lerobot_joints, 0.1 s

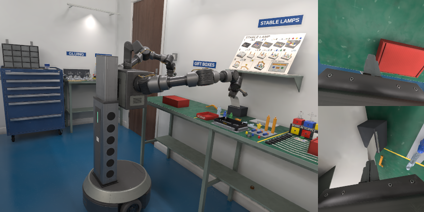R joints 116 57 -118 63 -34 33 14, 723 -491 172, 67 45 -58, -64 -4 -77, 0. L joints 128 8 -129 76 -67 44 -26, 598 159 141, -1 0 -100, 1 -100 0, 0. Torso joints 550. Base. Camera -676 -1404 418, 58 78 -23, 81 -58 7
{"right_j1.pos": 116.0, "right_j2.pos": 56.6, "right_j3.pos": -118.0, "right_j4.pos": 63.4, "right_j5.pos": -34.4, "right_j6.pos": 33.4, "right_j7.pos": 13.8, "right_grip.pos": 0, "left_j1.pos": 127.6, "left_j2.pos": 8.3, "left_j3.pos": -129.5, "left_j4.pos": 76.5, "left_j5.pos": -67.1, "left_j6.pos": 43.9, "left_j7.pos": -25.6, "left_grip.pos": 0, "t1.pos": 549.6, "forward.pos": 0.0, "left.pos": 0.0, "turn_left.pos": 0.0}

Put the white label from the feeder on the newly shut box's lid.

{"right_j1.pos": 120.5, "right_j2.pos": 59.6, "right_j3.pos": -118.6, "right_j4.pos": 75.6, "right_j5.pos": -35.2, "right_j6.pos": 26.4, "right_j7.pos": 18.9, "right_grip.pos": 0, "left_j1.pos": 127.6, "left_j2.pos": 8.2, "left_j3.pos": -129.5, "left_j4.pos": 76.4, "left_j5.pos": -67.1, "left_j6.pos": 43.9, "left_j7.pos": -25.7, "left_grip.pos": 0, "t1.pos": 550.0, "forward.pos": 0.0, "left.pos": 0.0, "turn_left.pos": 0.0}
